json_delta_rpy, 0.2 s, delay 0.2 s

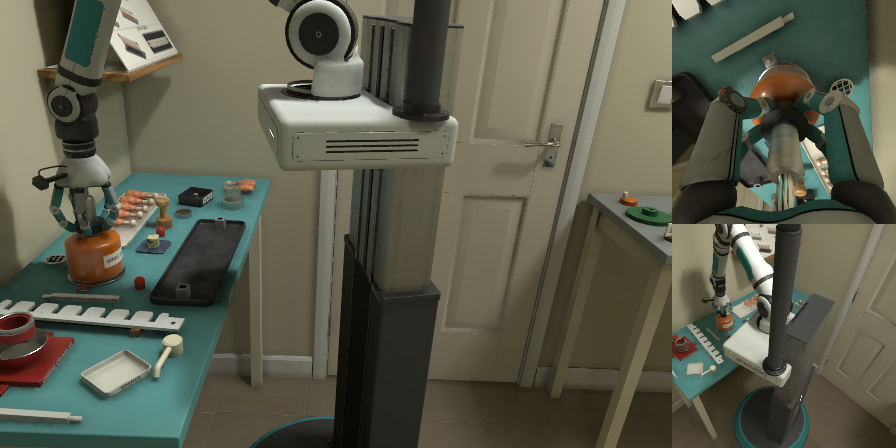R 515 -153 123, 0 0 -100, -2 -100 0, 51, tips 0 -32 146, 32 -10 146, 20 28 146, -20 28 146, -31 -9 146. Base. Camera 272 965 591, -23 -89 -40, -97 23 5

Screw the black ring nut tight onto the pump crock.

{"arm": {"rotation": {"roll": 0.0, "pitch": 0.0, "yaw": -9.5}, "grip": 0.23, "little": {"little_x": -0.3, "little_y": -0.7, "little_z": 1.3}}}
